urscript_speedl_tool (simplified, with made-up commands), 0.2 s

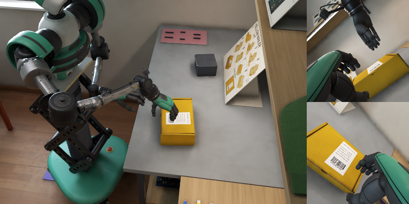R 33 1042 997, -11 99 0, 99 11 6, 60, tips 15 10 125, 21 85 125, 4 85 125, -12 85 121, -27 86 109. L -84 1092 1097, 77 62 -15, -60 79 14, 59, tips 15 -10 124, 21 -84 125, 4 -84 125, -13 -85 122, -27 -86 110. Base. Camera 2000, -1 70 72, 100 1 0

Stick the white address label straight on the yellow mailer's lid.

right: speedl(in_tool([-0.245, -0.203, -0.088, 0.01, 0.03, 0.00]), a=5)
right: rq_move(95)
right: set_thumb([0.000, 0.000, 0.000])
right: set_index([0.000, 0.000, 0.000])
right: set_middle([0.000, 0.000, 0.000])
right: set_ring([0.000, 0.000, 0.000])
right: set_little([0.000, 0.000, 0.000])
left: speedl(in_tool([-0.224, -0.055, -0.093, 0.00, 0.00, 0.00]), a=5)
left: rq_move(96)
left: set_thumb([0.000, 0.000, 0.000])
left: set_index([0.000, 0.000, 0.000])
left: set_middle([0.000, 0.000, 0.000])
left: set_ring([0.000, 0.000, 0.000])
left: set_little([0.000, 0.000, 0.000])
set_base([0.000, 0.000, 0.00])
